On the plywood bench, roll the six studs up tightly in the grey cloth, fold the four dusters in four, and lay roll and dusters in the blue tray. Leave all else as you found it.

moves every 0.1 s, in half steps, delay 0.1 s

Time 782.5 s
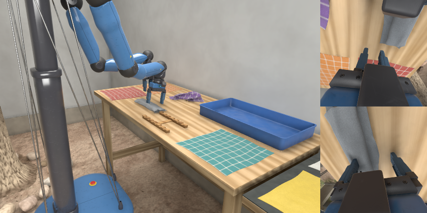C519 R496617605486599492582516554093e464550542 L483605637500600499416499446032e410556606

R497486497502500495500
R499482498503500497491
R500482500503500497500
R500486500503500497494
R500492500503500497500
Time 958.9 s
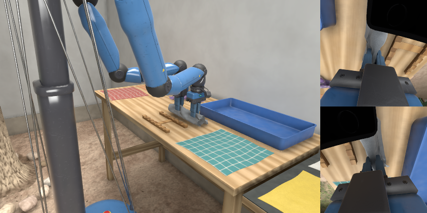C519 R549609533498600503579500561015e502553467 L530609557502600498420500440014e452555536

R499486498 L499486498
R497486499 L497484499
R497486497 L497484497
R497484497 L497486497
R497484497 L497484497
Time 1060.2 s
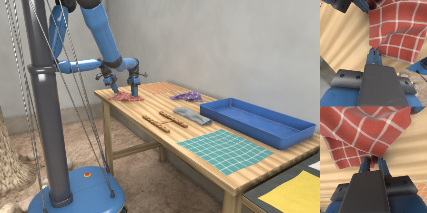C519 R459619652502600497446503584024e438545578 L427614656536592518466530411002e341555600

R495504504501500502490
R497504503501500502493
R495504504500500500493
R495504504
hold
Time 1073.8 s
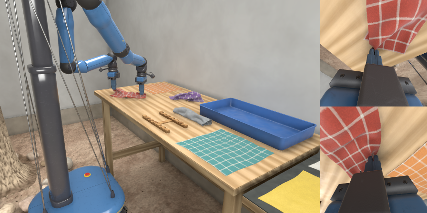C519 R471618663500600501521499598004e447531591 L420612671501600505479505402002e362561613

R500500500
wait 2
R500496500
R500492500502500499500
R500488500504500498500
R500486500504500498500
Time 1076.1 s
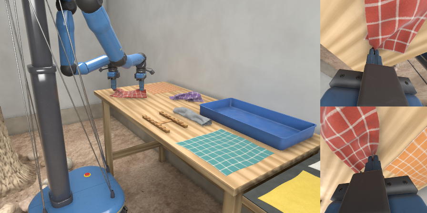C519 R471611663502600508521492597004e444543583 L419611671501600505479505402002e362564613

Re499534498 L500500500e507534506
R500500500e500528500 Le507528506
Re500522500 Le504522505
R500500500 L500500500
hold
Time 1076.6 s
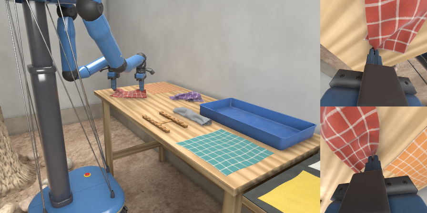C519 R471611663502600508521492597004e444552583 L420611671501600505478505402002e363573615

hold
hold
hold
R500506500498500501500
R500510500496500502500
R500514500496500502500
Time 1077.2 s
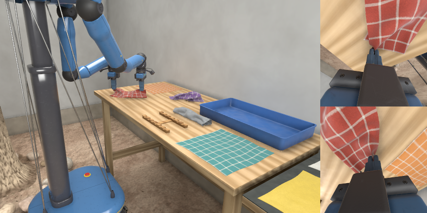C519 R471611663502600507521493597004e444552583 L420611671501600505478505402002e363573615

R500516500495500502500
R500516500494500501500
R500514500496500500500
R498514501496500502500
R501510502
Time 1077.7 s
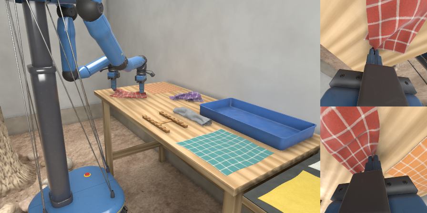C519 R471616663500600502521498598004e445549586 L420611671501600505478505402002e363573615

R500510500498500501500
R500508500
R500504500
hold
hold
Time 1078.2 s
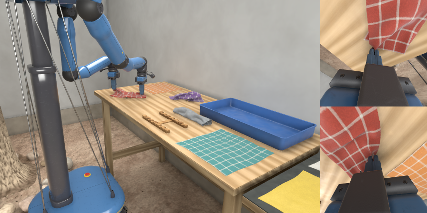C519 R471618663500600501521500598004e446547588 L420611671501600505478505402002e363573615

hold
R502502504500500500508
R501502508500500500516
R502500510
R501500508500500500520
R501498508
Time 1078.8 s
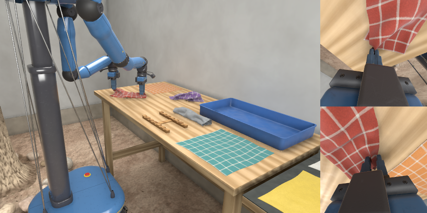C519 R472618665500600500521500598027e446545590 L420612671501600505478505402002e363573615

R502498510500500500506
R501500508
R501498506
hold
R500500500
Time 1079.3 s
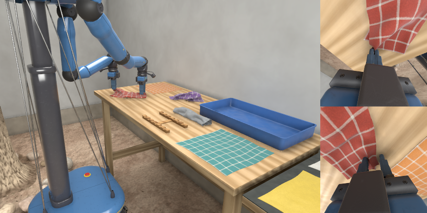C519 R472618667500600500521500598034e447542593 L420611671501600505478505402002e363573615

hold
hold
hold
R500496500
R501494502500500500497
R501490502
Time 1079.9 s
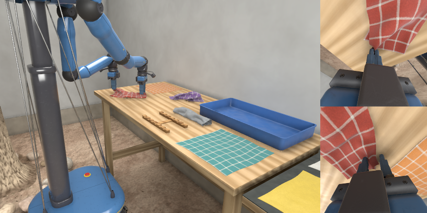C519 R472618667500600500521500598034e447542593 L420611671501600505478505402002e363573615

R501488502
R499488503
R500488504500500500497
R501488502
R501492502
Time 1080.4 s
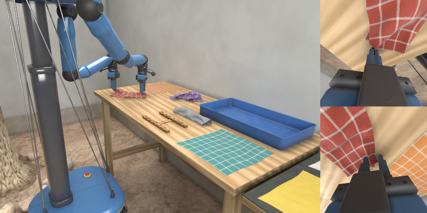C519 R472615668500600500521500598028e447542593 L420611671501600505478505402002e363573615

hold
R500498500
hold
hold
hold
R495500498 L497500497 B502500500
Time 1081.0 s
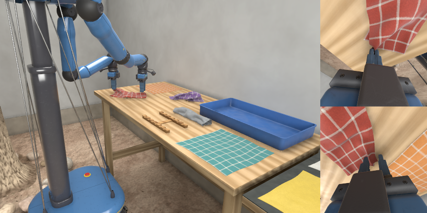C519 R472614668500600500521500598028e447542593 L420611671501600505478505402002e363573615

R490500493 L490500493 B505500500
R487500490 L485500491 B508500500
R483500490 L484500489 B511500500
R479500487 L481500486 B513500500
R479500487 L479500487 B513500500
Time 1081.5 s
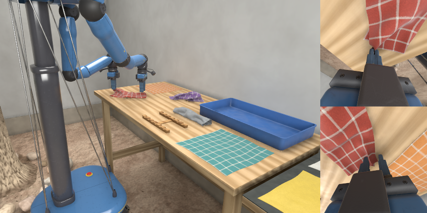C519 R472614668500600501522500598028e448545592 L419612671501600505478505402002e363573614

R481502486 L479500487 B512500500
R482500488 L482500488 B511500500
R484498489 L485498491 B508500500
R491498495 L490498493 B505500500
hold
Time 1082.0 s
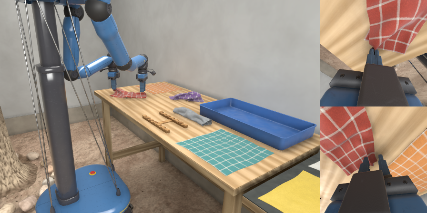C519 R472614668500600501522500598028e450550591 L420612672501600505479505402002e365572613

hold
R499498503498500501500
R501500506
R502502510496500500500
R502502510494500501500
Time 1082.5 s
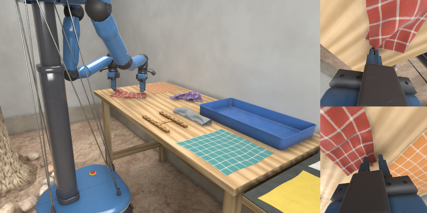C519 R472614669499600499522501598028e451549592 L419611671501600505478505402002e365572613

R502502510495500502500
R502502510495500502500
R501500508
R500502504497500499500
R499504503
